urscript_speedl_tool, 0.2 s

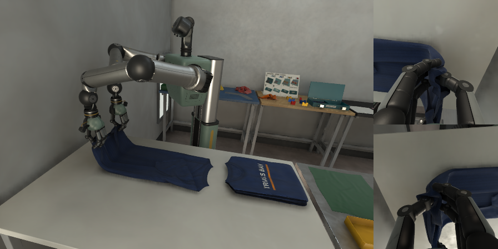R -355 511 1054, 5 100 0, 98 -5 -19, 2, tips 0 -7 142, 23 3 144, 0 13 147, -23 4 144. L -405 511 853, 4 100 -1, -98 5 20, 1, tips 0 5 141, 23 2 142, 0 -13 148, -23 -2 144. Base. Camera 645, 3 41 91, 100 -6 0

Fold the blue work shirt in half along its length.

speedl(in_tool([0.001, 0.021, -0.022, 0.00, 0.00, 0.00]), a=5) # right
rq_move(255) # right
set_thumb([0.000, 0.000, 0.000]) # right
set_index([0.000, 0.000, 0.000]) # right
set_middle([0.000, 0.000, 0.000]) # right
set_ring([0.000, 0.000, 0.000]) # right
speedl(in_tool([-0.001, -0.020, -0.020, 0.00, 0.00, 0.00]), a=5) # left
rq_move(255) # left
set_thumb([0.000, 0.000, 0.000]) # left
set_index([0.000, 0.000, 0.000]) # left
set_middle([0.000, 0.000, 0.000]) # left
set_ring([0.000, 0.000, 0.000]) # left
set_base([0.000, 0.000, 0.00])
